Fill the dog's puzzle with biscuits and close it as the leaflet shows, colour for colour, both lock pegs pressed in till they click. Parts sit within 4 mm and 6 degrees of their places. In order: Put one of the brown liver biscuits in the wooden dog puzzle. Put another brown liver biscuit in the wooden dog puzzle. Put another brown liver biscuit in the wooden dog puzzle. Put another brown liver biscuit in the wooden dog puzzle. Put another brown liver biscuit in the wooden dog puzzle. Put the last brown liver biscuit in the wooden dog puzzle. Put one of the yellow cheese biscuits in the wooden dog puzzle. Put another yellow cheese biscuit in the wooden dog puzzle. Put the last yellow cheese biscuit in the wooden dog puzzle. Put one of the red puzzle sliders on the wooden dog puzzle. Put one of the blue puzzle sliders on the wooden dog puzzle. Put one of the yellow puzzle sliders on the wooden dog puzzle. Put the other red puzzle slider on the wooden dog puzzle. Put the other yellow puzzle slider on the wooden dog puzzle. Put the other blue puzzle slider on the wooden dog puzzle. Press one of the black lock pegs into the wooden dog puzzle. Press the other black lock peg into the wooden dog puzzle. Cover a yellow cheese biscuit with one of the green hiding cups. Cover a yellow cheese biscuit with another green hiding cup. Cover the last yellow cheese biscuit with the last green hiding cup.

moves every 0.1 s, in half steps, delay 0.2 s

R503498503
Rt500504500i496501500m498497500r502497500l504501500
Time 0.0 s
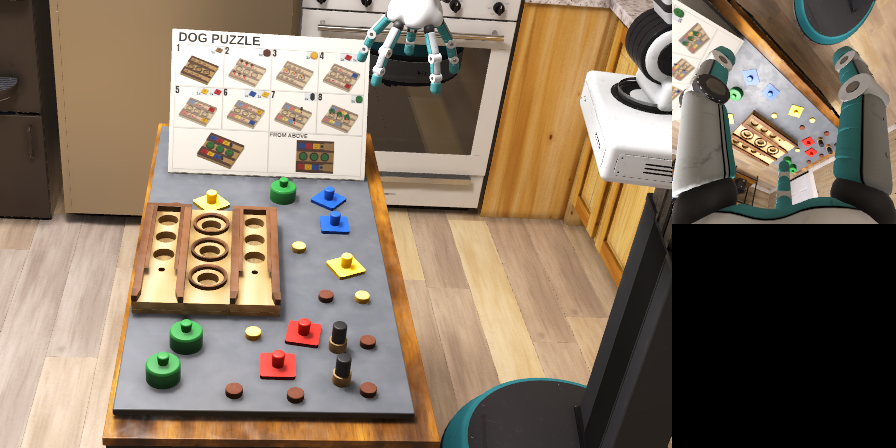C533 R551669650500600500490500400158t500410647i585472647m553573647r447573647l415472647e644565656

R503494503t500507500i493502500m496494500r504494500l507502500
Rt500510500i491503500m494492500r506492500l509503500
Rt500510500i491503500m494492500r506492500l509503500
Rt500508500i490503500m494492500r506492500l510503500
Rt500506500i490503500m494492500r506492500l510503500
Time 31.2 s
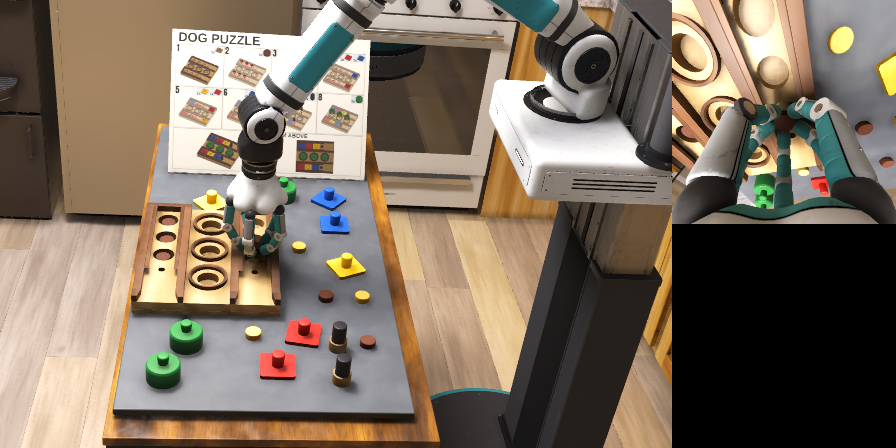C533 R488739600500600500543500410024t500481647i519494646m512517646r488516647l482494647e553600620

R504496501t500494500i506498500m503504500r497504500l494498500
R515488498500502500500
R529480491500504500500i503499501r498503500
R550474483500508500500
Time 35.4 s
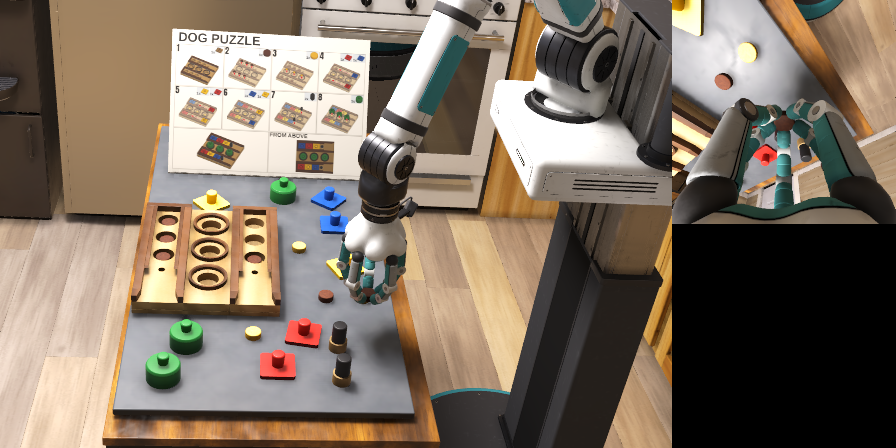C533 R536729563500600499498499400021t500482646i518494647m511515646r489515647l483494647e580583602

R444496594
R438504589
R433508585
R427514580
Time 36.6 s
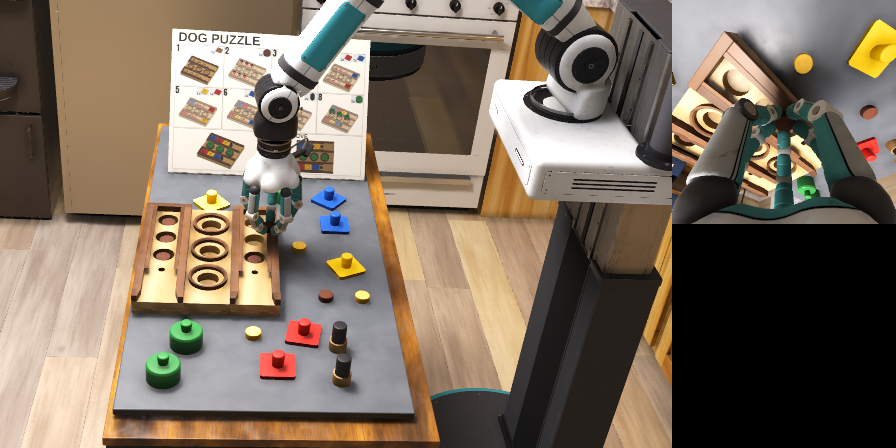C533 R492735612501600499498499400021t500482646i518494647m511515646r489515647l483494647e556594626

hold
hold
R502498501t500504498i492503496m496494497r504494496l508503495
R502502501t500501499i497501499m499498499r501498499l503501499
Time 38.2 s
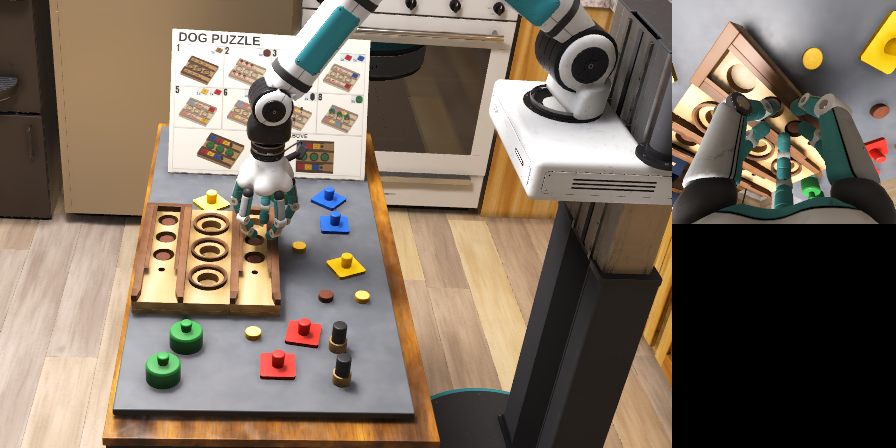C533 R492736610500600500498500400036t500474646i525492646m516521647r485521647l475492647e556594625

R580506427
R578514430
R570528439
R559538448
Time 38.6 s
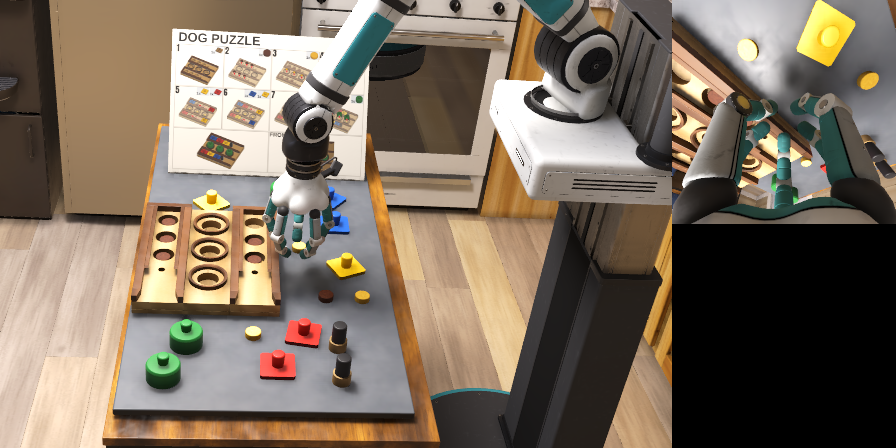C533 R509735594500600500498500400036t500474646i525492646m516521647r484521647l475492647e564589616

R539540468
R519534485
R507520498
hold
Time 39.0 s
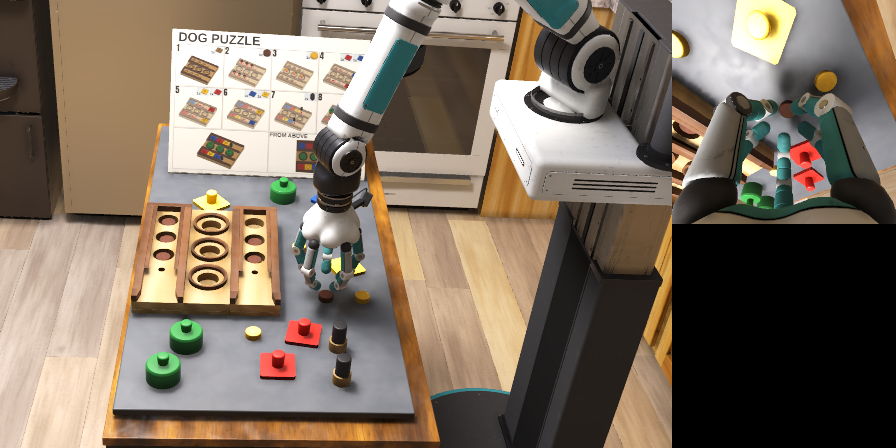C533 R521743583500600500498500400036t500474646i525492646m516521647r484521647l475492647e565591608

hold
hold
R502512501t500501500i499500500m499499500r501498500l501500500
R502524501t500504500i496501500m497496500r503496500l505501500
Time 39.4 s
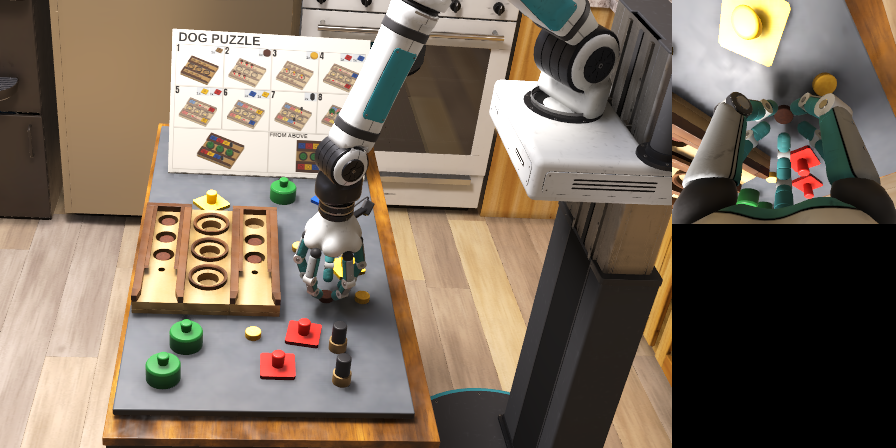C533 R522745582500600500498500400036t500474646i525492646m516521647r484521647l475492647e564593607

R502520501t500504500r503496500
R502508501t500504500i496501500m497496500r503496500l505502500
R503502503t500504500i496502500m497496500r503495500l505502500
Rt500504500i496502500m497496500r503496500l505502500
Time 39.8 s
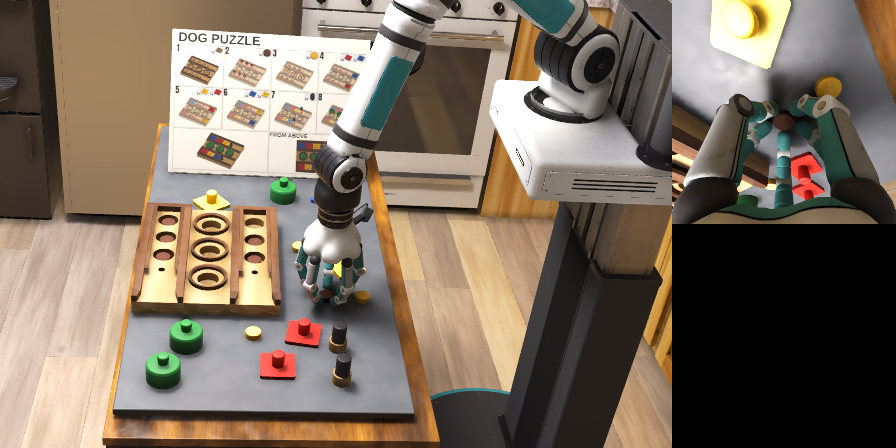C533 R521749582500600500498500400030t500477646i522493646m514519647r486519647l478492647e562596606

Rt500504500i496502500m497496500r504495500l505502500
R499496504t500499500i498501500m499499499r501499499l501500499
R494488513t500503498i495501497m496495497r504495496l505502497
R485476526t500507496i491503494m494491494r506491493l510503494
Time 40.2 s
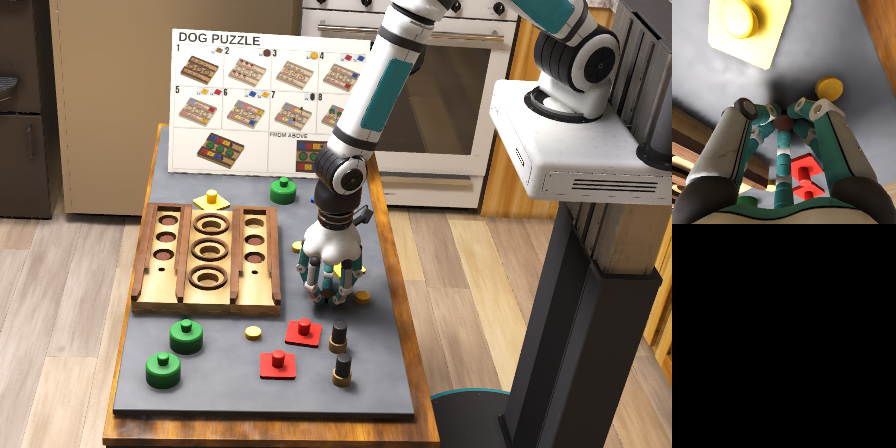C533 R522750582500600500498500400023t500481647i519494647m511516648r489515648l482494647e562596606

R472464544i491503495r506491495
R458458559m494493495
R448460571
R444462579t500504498i495502497m496495497r504494497l506502497
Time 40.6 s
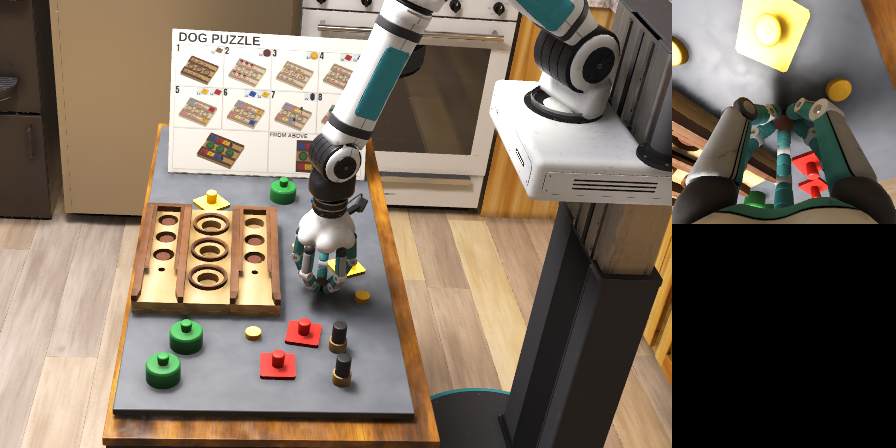C533 R518745587500600500498500400021t500481646i518494646m511514646r490514646l483494646e562593610

R441468582
R440474583t500505498i494502497l507502497
R440482586
R440488586
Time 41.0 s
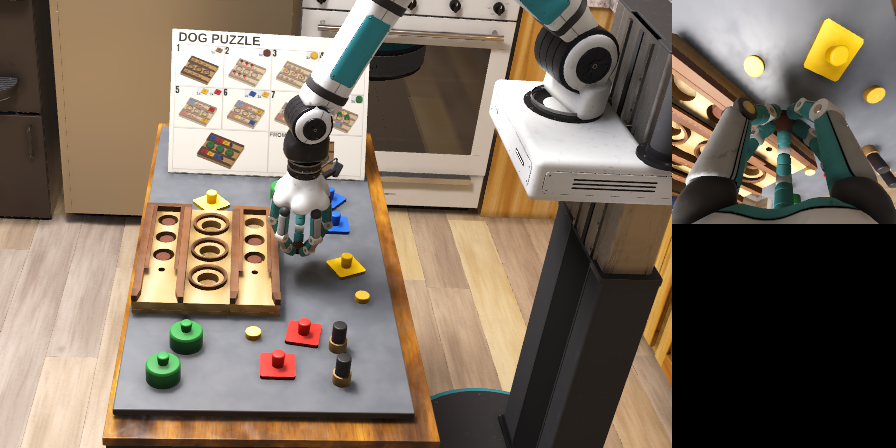C533 R505737603500600499498499400021t500481646i518494646m511515646r489514647l482494646e561590621

R444498579r504493496
R452508570
R465516552
R478518534502500501500
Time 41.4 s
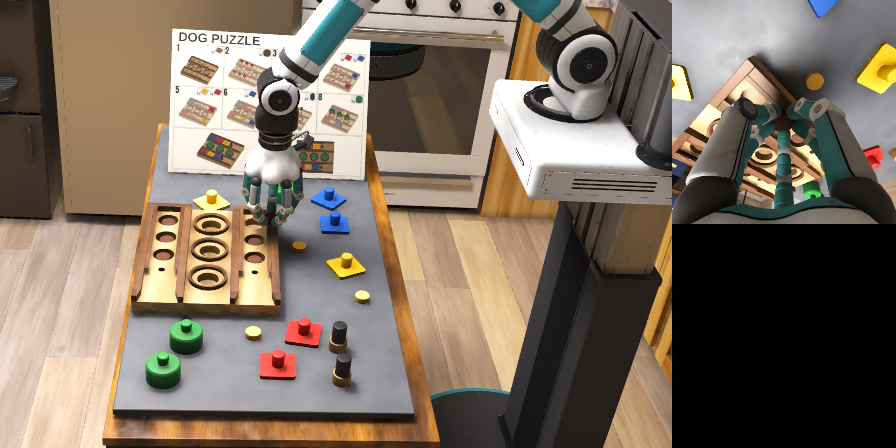C533 R492735621500600499498499400021t500481646i518494646m511515646r489514647l482494647e556593631

R491510516
hold
hold
hold
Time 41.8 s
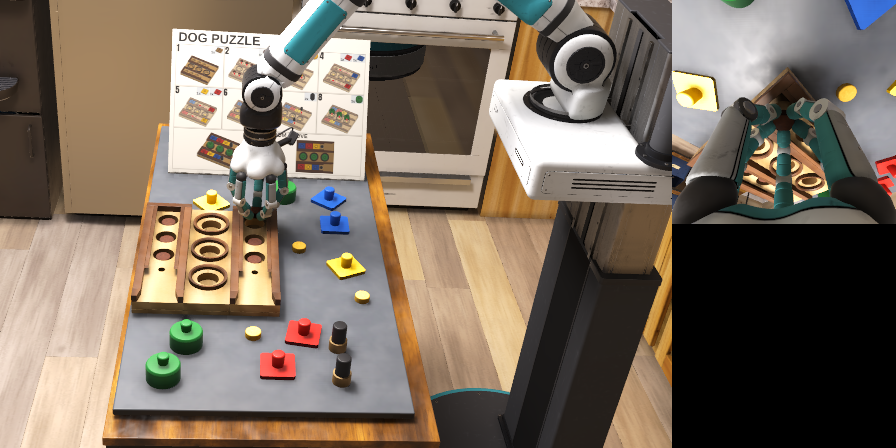C533 R486739629500600500498500400021t500481646i518494646m511515646r489514647l482494647e552598635

hold
R502500501
R503500500
hold
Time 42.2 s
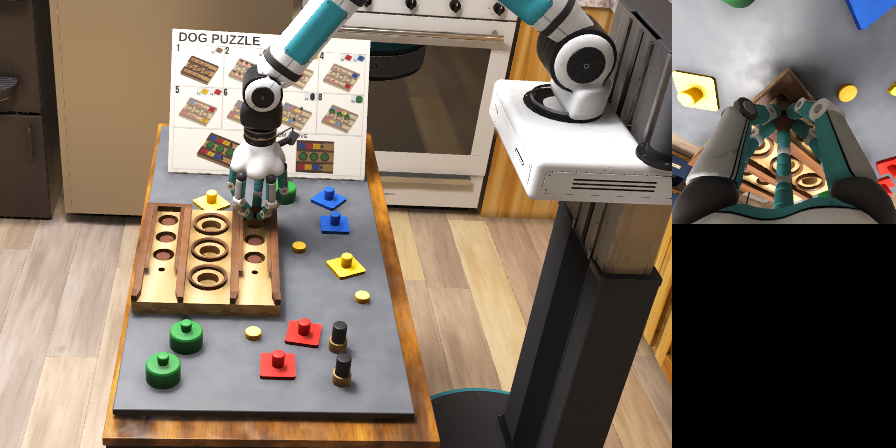C533 R486738629500600500498500400021t500481646i518494646m511515646r489514647l482494647e552598634

R502498501
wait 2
R502500501t500503498i497501498m498497498r502497498l504501498
R500502500t500501500i499500500m500499500r500499500l501500500
Rt500499500i501500500m500501500r500501500l499500500
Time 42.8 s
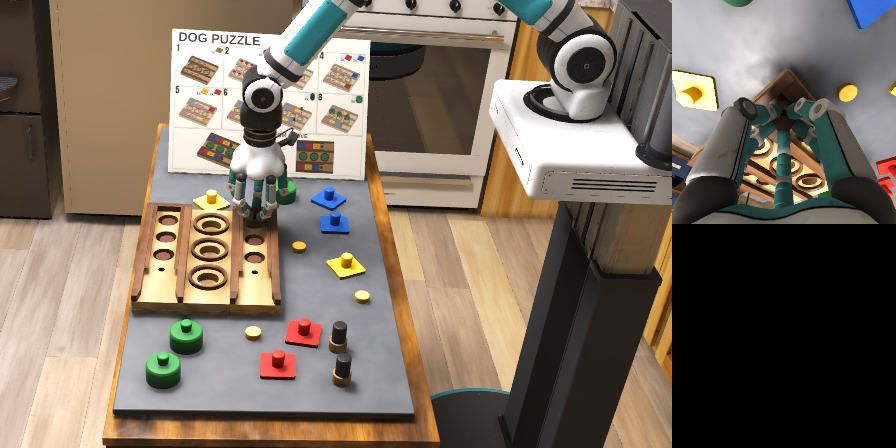C533 R486739629500600500498500400021t500481646i518494646m511515646r489514647l482494647e552598634

Rt500499500m500501500r500501500
R502498501t500499500i501500500m501501500r499501500l499500500
Rt500499500i501499500l499499500
Rt500495500i505498500m503504500r497504500l495498500
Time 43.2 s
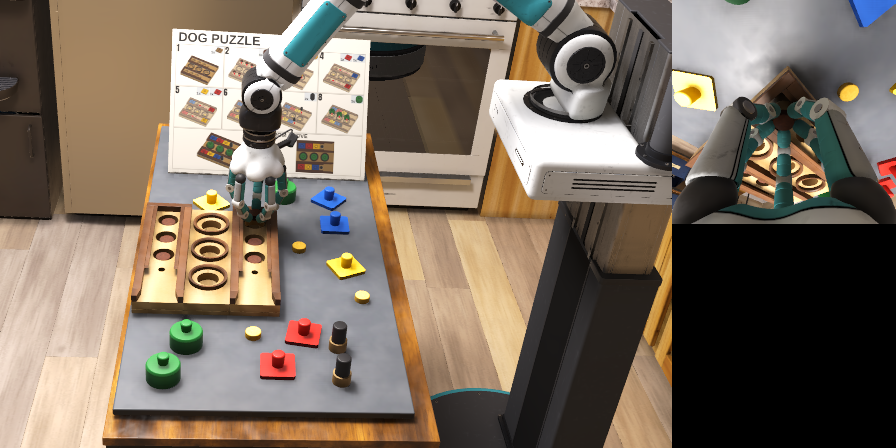C533 R486739628500600500498500400024t500479647i520494646m512516647r489516647l481493647e552598634

R504496501t500492500i508497500m505507500r495507500l492497500
R513484498t500490500i511497501m506509500r493510500l489497500
R527470497500498500500t500489500i512497501m507510500r493510500l489497500
R553466491500494500500t500489500i512496500m507510500r493510500l489497500
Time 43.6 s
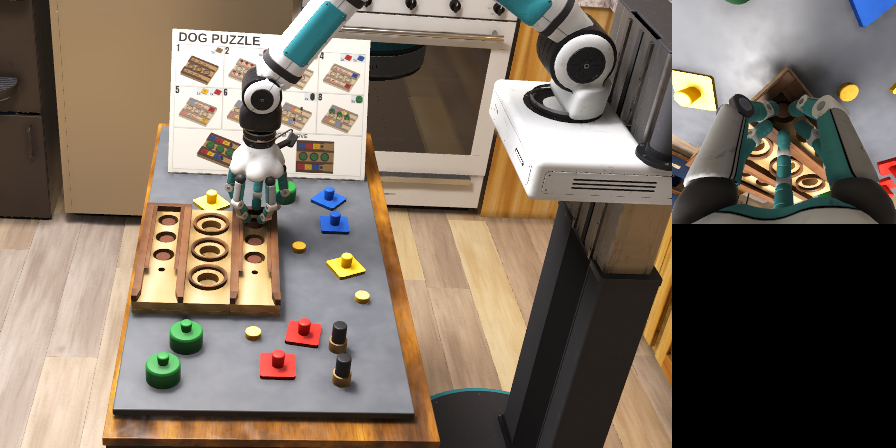C533 R486739628500600500498500400033t500475647i524492646m514519647r486519647l477492647e552598634

R578470484500492500500t500492500m506508500r494508500l491497500
R594488478500490500500
R598508480500490500500
R580536485498492499500
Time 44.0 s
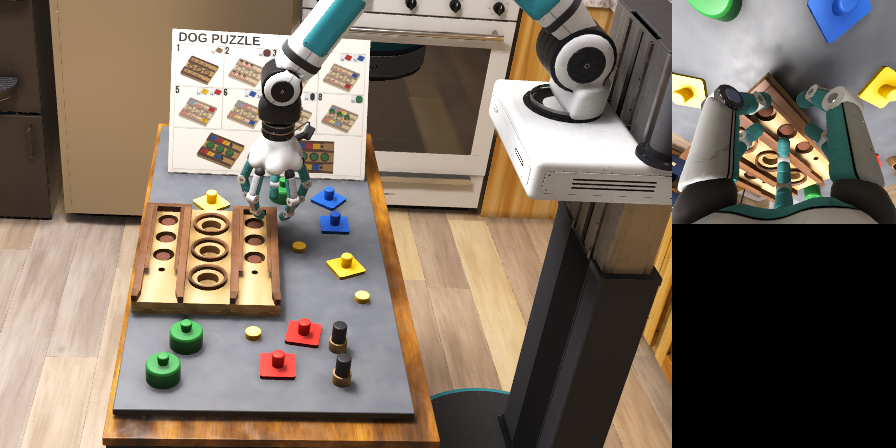C533 R494734627500600500501500400057t500463647i536488647m521529647r479529647l466489647e559590633

R556554488498494499500
R531554495
R514540499
R506520502
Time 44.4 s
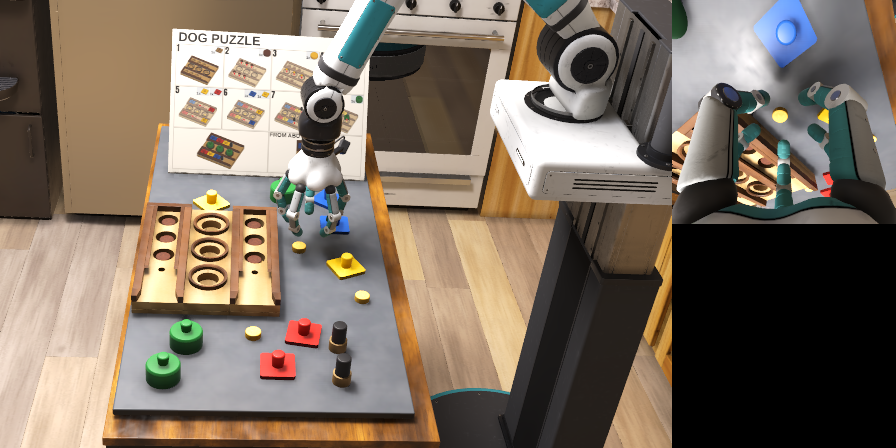C533 R513740622500600500508500400065t500460647i539487647m524532647r476533647l462487647e561587630

hold
hold
R502498501
R502500501t500502500i499501500m498498500r502498500l502501500
